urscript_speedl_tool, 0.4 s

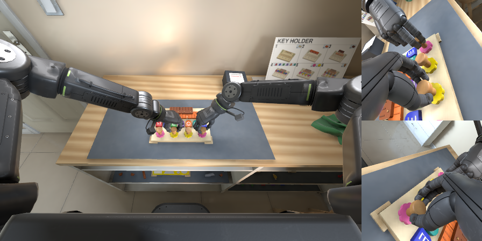R 98 503 316, 1 100 0, -96 1 -29, 20, tips 13 23 104, 21 56 105, 5 56 105, -8 33 53, -17 33 48. L -31 504 314, -1 100 -1, -95 -1 -31, 20, tips 12 -23 104, 20 -55 105, 5 -57 105, -8 -34 53, -17 -33 48. Base. Head 0 54. Camera 570, 0 81 59, 100 0 0

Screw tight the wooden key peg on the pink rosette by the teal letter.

speedl(in_tool([0.000, 0.000, 0.000, 0.01, -0.01, 0.96]), a=5) # right
rq_move(236) # right
set_thumb([0.000, 0.000, 0.000]) # right
set_index([0.000, 0.000, 0.000]) # right
set_middle([0.000, 0.000, 0.000]) # right
set_ring([0.000, 0.000, -0.007]) # right
set_little([0.000, 0.000, -0.007]) # right
speedl(in_tool([0.002, 0.000, 0.001, 0.02, 0.00, 0.90]), a=5) # left
rq_move(239) # left
set_thumb([0.000, 0.003, 0.001]) # left
set_index([0.000, 0.000, 0.000]) # left
set_middle([0.000, -0.002, 0.002]) # left
set_ring([0.000, 0.000, -0.005]) # left
set_little([-0.001, 0.000, -0.006]) # left
set_base([0.000, 0.000, 0.000])
set_head([0.00, 0.00])
